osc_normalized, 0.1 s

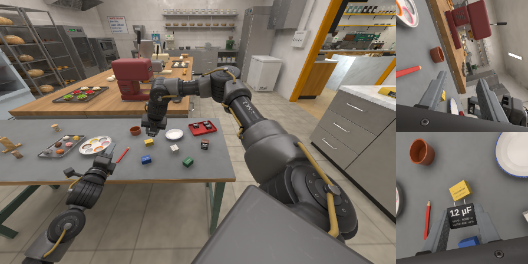R 690 -311 969, 50 3 -86, -51 -80 -32, 37. L 690 -112 978, 78 -63 0, -32 -39 87, 46. Camera 111 -64 1391, 56 -58 -59, -72 -69 0

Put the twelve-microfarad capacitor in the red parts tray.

[-0.030, -0.164, -0.015, -0.038, 0.027, 0.021, 0.51, 0.000, -0.003, 0.002, 0.000, 0.000, 0.000, 0.17]
